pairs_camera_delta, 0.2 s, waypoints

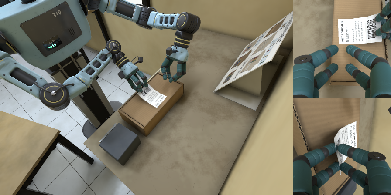R -14 -42 743, 62 78 9, 32 -15 -94, 0, tips 19 -14 128, 19 1 125, -19 3 126, -19 -10 128. L 103 -86 700, -24 88 41, -75 -44 49, 12, tips 19 14 131, 19 -14 131, -19 -15 131, -19 14 131. Base. Camera 659, -16 -61 -78

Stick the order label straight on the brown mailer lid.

R: position x=+2 y=+0 z=-3 grip=+13 thumb thumb_x=+0 thumb_y=-5 thumb_z=+2 index index_x=+0 index_y=+9 index_z=+4 middle middle_x=+0 middle_y=+7 middle_z=+3 ring ring_x=+0 ring_y=-6 ring_z=+2 | L: position x=+0 y=+0 z=+0 grip=+1 thumb thumb_x=+0 thumb_y=+0 thumb_z=+0 index index_x=+0 index_y=-1 index_z=+0 middle middle_x=+0 middle_y=+0 middle_z=+0 ring ring_x=+0 ring_y=+0 ring_z=+0 | base forward=+0 left=+0 turn_left=+0.0
